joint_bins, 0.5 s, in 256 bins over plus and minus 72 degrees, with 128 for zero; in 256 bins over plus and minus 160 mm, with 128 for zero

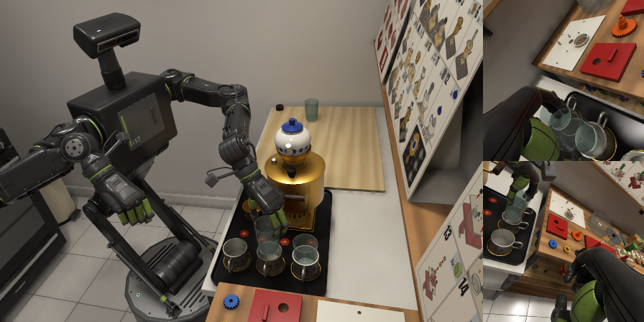R joints 98 81 -75 133 -102 83 -128, 392 -301 256, 0 0 -100, 100 0 0, 8, tips 17 31 106, 18 64 108, 7 43 74, -10 41 66, -22 39 60. L joints 91 -4 -91 55 63 -67 54, 624 -97 160, -1 0 -100, -98 18 1, 58, tips 15 -9 125, 24 -82 126, 6 -82 126, -10 -43 56, -22 -42 51. Torso joints 374. Base. Camera 1006 -640 827, -52 65 -56, 82 56 -12

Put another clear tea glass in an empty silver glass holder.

128 128 128 128 128 128 128 20 128 128 128 128 128 128 128 128 128 128 128 128 128 128 128 121 127 122 125 125 136 132 113 128 128 128 128 128 128 128 128 128 128 128 128 128 128 128 128 128 128 128
